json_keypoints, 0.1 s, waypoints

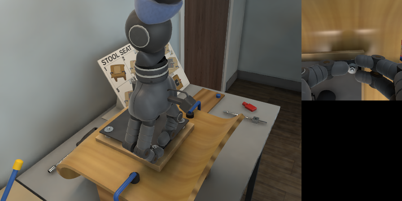R 488 -511 231, -1 0 -100, 84 55 0, 10, tips 0 -17 158, 15 15 159, -15 17 161. Base. Camera 601 -107 625, -21 -81 -54, -95 29 -7
{"arm": {"points": [489.2, -511.1, 350.6, 475.6, -518.8, 230.7, 500.8, -502.3, 230.6], "thumb": [0.0, -17.0, 158.4], "index": [15.2, 14.6, 159.5], "middle": [-15.2, 16.6, 160.5]}, "base": [0.0, 0.0, 0.000]}

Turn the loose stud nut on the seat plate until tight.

{"arm": {"points": [486.9, -514.2, 349.9, 479.4, -527.7, 230.0, 491.4, -499.8, 229.9], "thumb": [0.0, -16.6, 158.4], "index": [15.2, 16.1, 160.0], "middle": [-15.2, 16.7, 160.4]}, "base": [0.3, 0.0, 0.000]}
